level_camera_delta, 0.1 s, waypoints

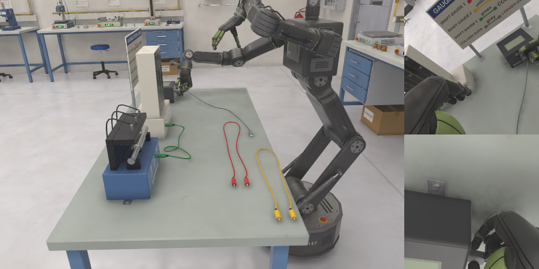R -158 517 1719, -41 32 -85, 26 94 22, 6, tips 12 33 105, 18 64 109, 7 45 63, -10 43 56, -22 42 51. L 109 258 1571, 0 100 0, 99 0 12, 96, tips 15 12 123, 21 -106 124, 4 -106 125, -13 -107 122, -28 -104 102. Base. Camera 1446, -1 41 91, 100 3 0

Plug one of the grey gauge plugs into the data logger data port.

R506495514515501500501t500500500i500500500m500500500r500500499l500500501 L501500500500500500500 B500500500
